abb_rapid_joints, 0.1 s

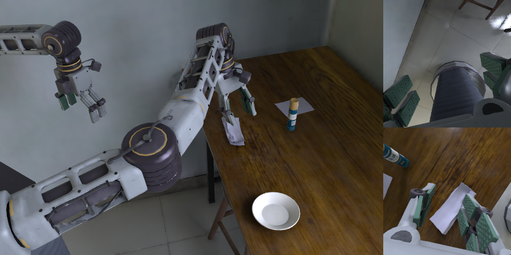R joints 96 35 -87 53 71 -102 -45, 742 -421 76, 3 -33 -94, -86 48 -19, 53. L joints 102 20 -86 94 -78 97 -104, 506 -34 98, 0 0 -100, 0 -100 0, 112. Torso joints 82. Camera -14 -795 719, 63 45 -63, 55 -84 -6
T_ROB_R: MoveAbsJ [96.4,35.3,-87.3,53.0,70.8,-101.9,-44.8], vmax, fine, tool0;
T_ROB_R: g_MoveTo 52.9;
T_ROB_L: MoveAbsJ [102.1,19.5,-86.5,94.4,-78.2,96.6,-104.0], vmax, fine, tool0;
T_ROB_L: g_MoveTo 112.0;
Set_torso [82.3];

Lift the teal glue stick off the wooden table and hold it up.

T_ROB_R: MoveAbsJ [97.3,35.6,-89.9,55.8,66.8,-101.1,-50.2], vmax, fine, tool0;
